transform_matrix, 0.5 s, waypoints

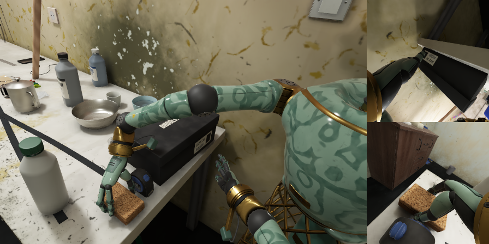R 500 -178 769, -19 25 -95, 80 60 0, 59, tips 13 6 105, 18 79 107, 3 76 105. L 279 -173 830, 62 -78 7, 75 62 23, 24, tips 47 -87 62, 22 -119 83, 4 -128 85. Camera 496 181 1235, -32 -78 -54, -94 34 7
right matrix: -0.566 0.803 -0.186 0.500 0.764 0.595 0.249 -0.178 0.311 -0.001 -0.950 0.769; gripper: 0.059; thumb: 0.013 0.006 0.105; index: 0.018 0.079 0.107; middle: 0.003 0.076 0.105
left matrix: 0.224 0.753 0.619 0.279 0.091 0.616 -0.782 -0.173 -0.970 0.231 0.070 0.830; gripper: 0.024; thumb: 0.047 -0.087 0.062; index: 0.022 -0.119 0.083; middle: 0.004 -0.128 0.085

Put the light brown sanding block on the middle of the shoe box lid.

right matrix: -0.560 0.808 -0.183 0.489 0.768 0.589 0.251 -0.196 0.311 0.000 -0.951 0.855; gripper: 0.043; thumb: 0.013 0.020 0.104; index: 0.018 0.075 0.108; middle: 0.003 0.067 0.104
left matrix: 0.225 0.754 0.617 0.279 0.089 0.615 -0.783 -0.173 -0.970 0.231 0.071 0.830; thumb: 0.047 -0.088 0.062; index: 0.023 -0.121 0.080; middle: 0.004 -0.129 0.085
